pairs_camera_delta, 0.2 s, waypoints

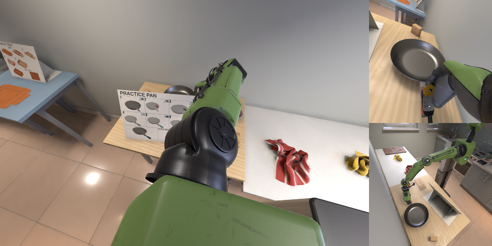R 108 -194 895, -2 68 73, -74 -50 44, 24, tips 15 25 124, 25 64 126, 6 65 125, -10 43 56. Base. Head -74 56. Camera 700, 0 -56 -83

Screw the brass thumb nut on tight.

position x=+2 y=-1 z=+1 rotation rx=-6.6 ry=+3.0 rz=+18.3 grip=-15 thumb thumb_x=+2 thumb_y=+12 thumb_z=-3 index index_x=-2 index_y=-7 index_z=-2 middle middle_x=+0 middle_y=-5 middle_z=-2 ring ring_x=+0 ring_y=+0 ring_z=+0 | base forward=+0 left=+0 turn_left=+0.0
